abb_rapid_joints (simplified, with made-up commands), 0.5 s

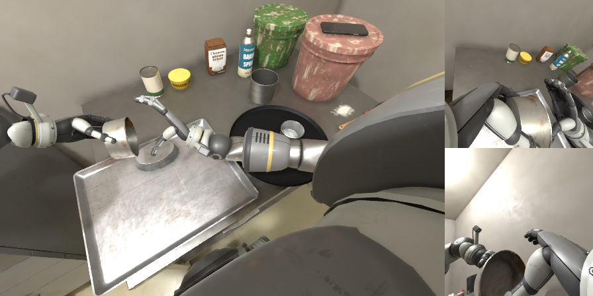R joints 34 39 -53 103 -140 -29 -126, 552 -18 210, 23 97 0, 75 -17 64, 81, tips 13 -29 91, 18 107 92, 3 108 93, -11 108 90, -25 103 72. L joints 63 43 -53 103 87 -58 61, 572 39 211, -43 -76 -49, -87 20 45, 81, tips 13 11 103, 18 -84 106, 3 -87 105, -11 -87 103, -23 -80 90. Torso joints 217. Camera 199 -37 563, 47 -29 -83, -52 -86 0
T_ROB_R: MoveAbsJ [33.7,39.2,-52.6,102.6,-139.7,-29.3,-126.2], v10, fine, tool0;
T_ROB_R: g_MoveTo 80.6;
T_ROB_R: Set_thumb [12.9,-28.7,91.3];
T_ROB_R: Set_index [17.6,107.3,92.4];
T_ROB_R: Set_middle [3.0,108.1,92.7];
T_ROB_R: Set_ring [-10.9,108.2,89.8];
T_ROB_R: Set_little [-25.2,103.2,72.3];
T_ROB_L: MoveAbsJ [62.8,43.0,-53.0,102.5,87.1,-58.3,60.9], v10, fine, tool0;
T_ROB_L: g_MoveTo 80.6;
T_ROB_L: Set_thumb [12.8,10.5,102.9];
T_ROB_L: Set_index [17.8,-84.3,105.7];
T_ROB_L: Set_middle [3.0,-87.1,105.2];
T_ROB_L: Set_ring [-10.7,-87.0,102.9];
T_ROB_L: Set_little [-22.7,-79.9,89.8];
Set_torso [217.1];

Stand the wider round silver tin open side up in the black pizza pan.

T_ROB_R: MoveAbsJ [34.0,33.1,-53.5,99.8,-140.6,-27.6,-129.2], v80, fine, tool0;
T_ROB_R: g_MoveTo 80.1;
T_ROB_R: Set_thumb [12.9,-24.0,95.2];
T_ROB_R: Set_index [17.5,95.9,99.9];
T_ROB_R: Set_middle [3.0,98.1,100.6];
T_ROB_R: Set_ring [-10.8,98.8,96.4];
T_ROB_R: Set_little [-23.4,96.3,79.5];
T_ROB_L: MoveAbsJ [62.9,43.0,-52.9,102.6,87.2,-58.4,60.9], v10, fine, tool0;
T_ROB_L: g_MoveTo 68.8;
T_ROB_L: Set_thumb [10.1,-1.0,105.0];
T_ROB_L: Set_index [17.1,-77.9,107.3];
T_ROB_L: Set_middle [4.0,-76.1,106.2];
T_ROB_L: Set_ring [-9.9,-80.0,103.8];
T_ROB_L: Set_little [-23.0,-81.2,89.8];
